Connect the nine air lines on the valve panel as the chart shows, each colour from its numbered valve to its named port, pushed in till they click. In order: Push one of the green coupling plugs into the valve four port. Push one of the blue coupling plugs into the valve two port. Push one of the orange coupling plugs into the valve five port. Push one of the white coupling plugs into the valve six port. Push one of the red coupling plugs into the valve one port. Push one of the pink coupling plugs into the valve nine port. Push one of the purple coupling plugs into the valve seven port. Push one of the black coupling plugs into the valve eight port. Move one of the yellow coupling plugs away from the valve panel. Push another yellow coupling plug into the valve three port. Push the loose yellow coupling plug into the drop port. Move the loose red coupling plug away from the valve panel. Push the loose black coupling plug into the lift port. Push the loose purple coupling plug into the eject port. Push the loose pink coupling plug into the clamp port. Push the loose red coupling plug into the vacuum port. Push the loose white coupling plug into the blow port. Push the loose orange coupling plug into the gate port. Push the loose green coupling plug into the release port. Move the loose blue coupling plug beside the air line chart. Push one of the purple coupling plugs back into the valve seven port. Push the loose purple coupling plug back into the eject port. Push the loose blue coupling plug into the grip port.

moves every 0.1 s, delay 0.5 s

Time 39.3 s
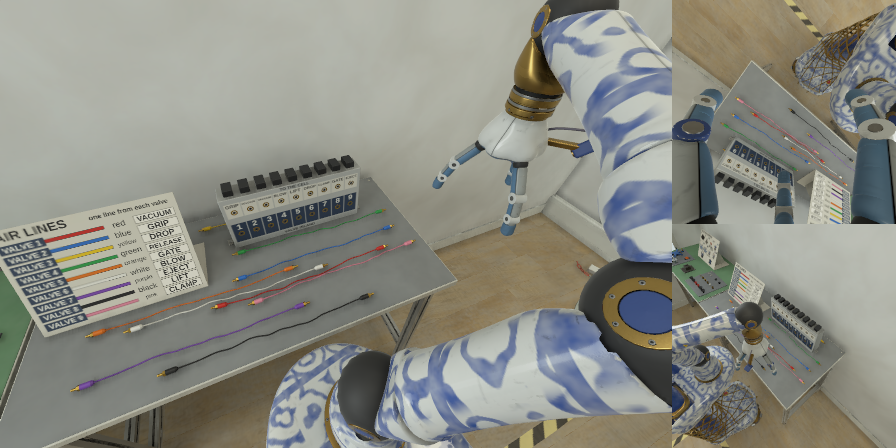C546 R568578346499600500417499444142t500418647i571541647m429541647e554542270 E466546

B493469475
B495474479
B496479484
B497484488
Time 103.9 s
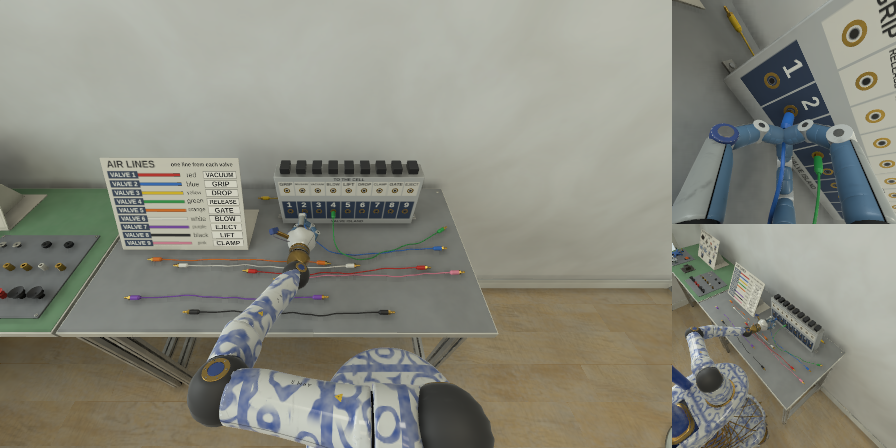C548 R474669410500521598586451511000t500493633i505503633m494504632e456624276 E500548

R501501514
hold
hold
hold
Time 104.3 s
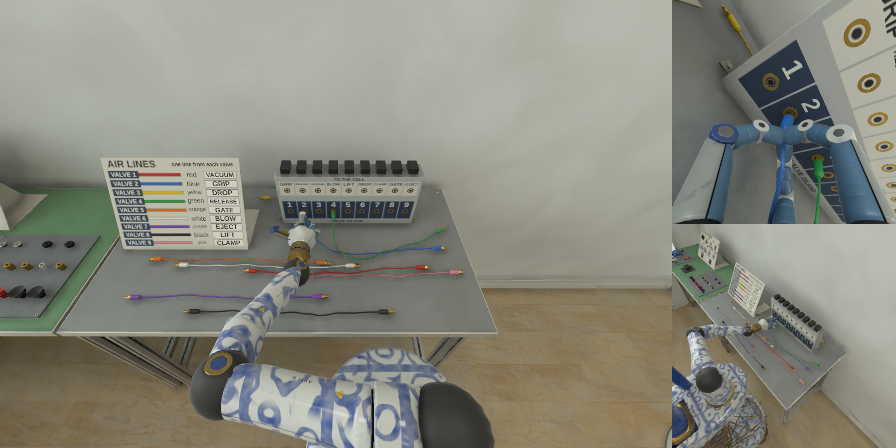C548 R474669412500521598586451511000t500493632i505503632m494504632e456624278 E500548

R501501506t500522480i473484468m526484469
R501501502t500515487i480489479m519488480
R500500499t500499496i498499494m502498494
R500500498t500488501i511507500m489506500
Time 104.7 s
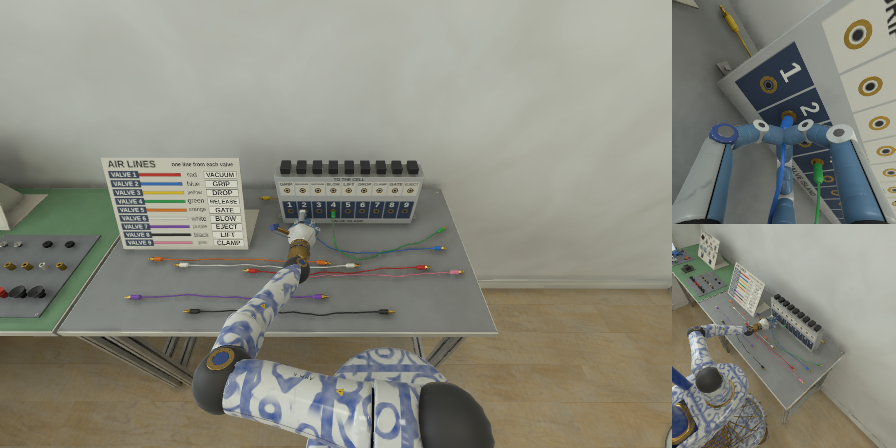C548 R474669414500521598586451511000t500493632i505503632m494504632e457624280 E500548

R500501498t500486502i514508501m486507502
R500499496t500486503i515509503m485508504
R500490489t500495501i507504502m494504502
R500479481i501501501m499501501
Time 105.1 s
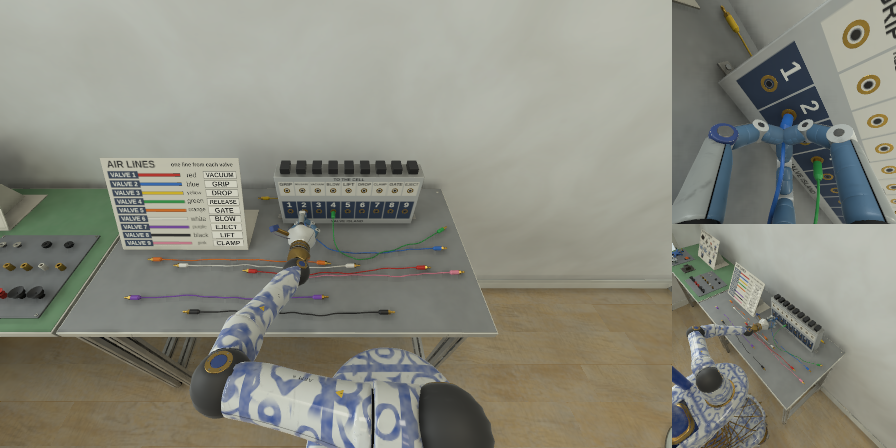C548 R474669412500521598586451511000t500492632i505503632m494504631e456623278 E500548

R499471470498502502500t500502499
R500470462495506505500m501499500
R501479466490512510500t500501500
R502490476486517515500
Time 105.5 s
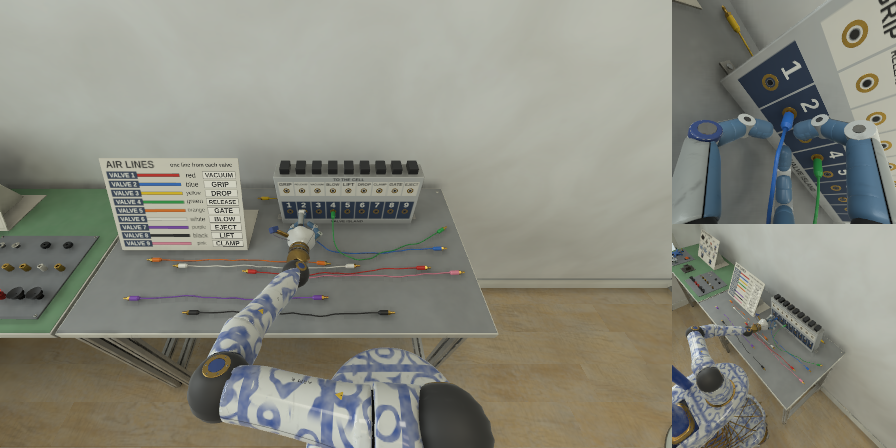C548 R474668410500521598586451511029t500477633i519511632m481511633e456623276 E500548

R501499485484521516500
R501502489483523516500
R501503491482524514500
R501503493482525512500e503491514
